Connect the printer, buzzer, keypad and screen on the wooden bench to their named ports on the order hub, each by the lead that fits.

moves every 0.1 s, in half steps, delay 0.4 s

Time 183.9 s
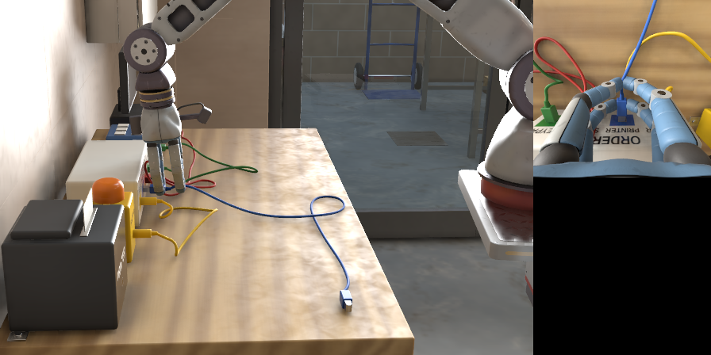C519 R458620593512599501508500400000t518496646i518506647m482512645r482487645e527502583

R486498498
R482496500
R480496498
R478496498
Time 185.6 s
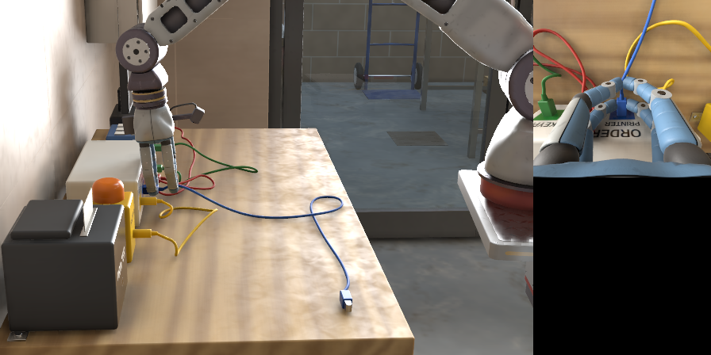C519 R455620593512599501508500400000t518496646i518506647m482512645r482487645e525504582

Rt501501495i500491492m500489494r500512494
Rt501483500i500515499m500510501r500492501
R500498500t501480501i500520500m500513501r500489501
Rt500481502i500522502m500513502r500488502
Rt500492501i500511501m500507501r500490501
Rt500499500i500502500m500502500r500492501
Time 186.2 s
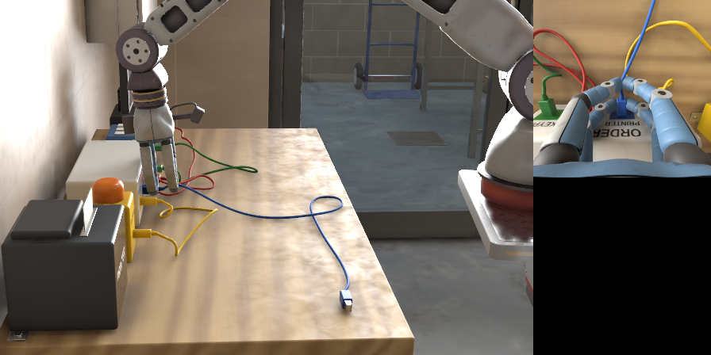C519 R455619593512599501508500400000t518495645i518506646m482512645r482486645e525504583

Rt500503500m500499500
Rt500502500
Rr500497500
Rr500498500
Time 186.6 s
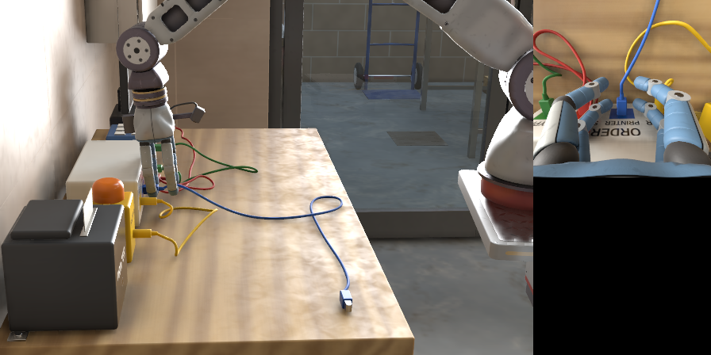C519 R455619593511599501508500400035t519474647i518525646m482524647r482477646e525503582

Rr500499500
R500496500
R504472500r500500501
R516448502
R550442503500498500500r500501501
R586452498500496500500r500502500
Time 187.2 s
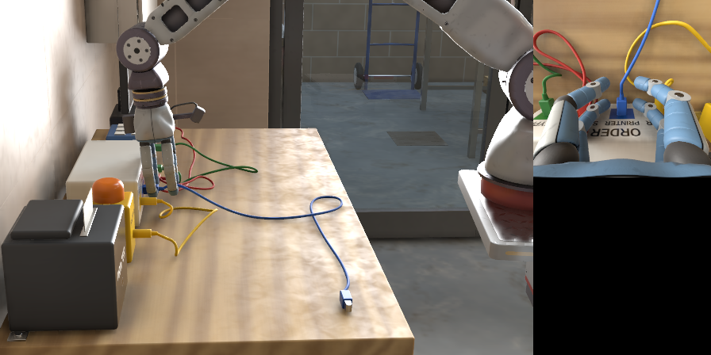C519 R455619593511599501508500400033t519476647i518525646m482524647r482473647e525503582

R600470476500484500500r500502499
R595488452500472500500r500502499
R581500430500466500500
R568502421500462500500
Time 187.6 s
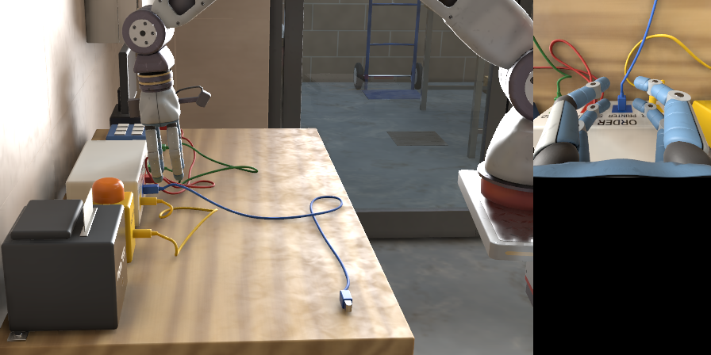C519 R460611593511599501509500400033t519476647i518525646m482524647r482473648e531496582

R560504417500460500500
R556502417500458500500
R554504417498456502500
R554504419498454502500
